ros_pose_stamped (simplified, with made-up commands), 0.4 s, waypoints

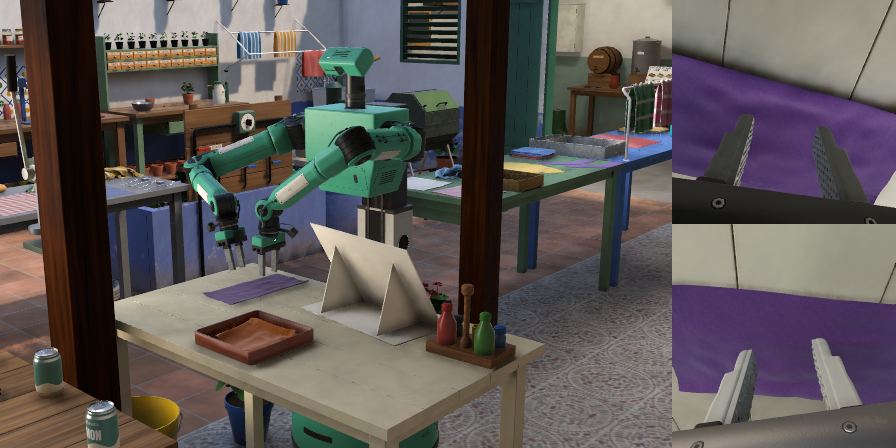R 551 -105 74, 3 29 -96, -98 -18 -9, 44. L 536 27 80, -1 -7 -100, 100 3 -1, 47. Base. Camera 2434 1944 887, -74 -63 -24, -65 76 -1
right_pose: {position: {x: 0.5507, y: -0.1048, z: 0.0744}, orientation: {x: -0.765, y: 0.627, z: 0.081, w: 0.122}}
right_gripper: {position: 0.0436}
left_pose: {position: {x: 0.5358, y: 0.0266, z: 0.0800}, orientation: {x: 0.697, y: 0.717, z: -0.026, w: 0.020}}
left_gripper: {position: 0.0468}
base: {forward: 0.0000, left: 0.0000, turn_left: 0.000}

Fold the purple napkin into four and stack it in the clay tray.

right_pose: {position: {x: 0.5290, y: -0.0947, z: 0.0695}, orientation: {x: -0.690, y: 0.713, z: 0.087, w: 0.085}}
right_gripper: {position: 0.0466}
left_pose: {position: {x: 0.5363, y: 0.0262, z: 0.0679}, orientation: {x: 0.718, y: 0.695, z: -0.028, w: 0.017}}
